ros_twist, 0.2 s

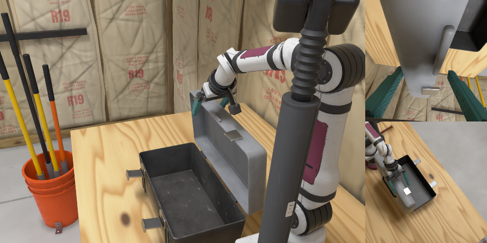R 421 31 1182, 60 -6 -80, 1 100 -7, 80. Camera -376 397 1631, 82 -29 -49, -33 -94 0

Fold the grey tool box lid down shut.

twist: {linear: {x: -0.047, y: 0.168, z: -0.033}, angular: {x: -0.65, y: 0.09, z: -0.02}}
gripper: {position: 0.080}
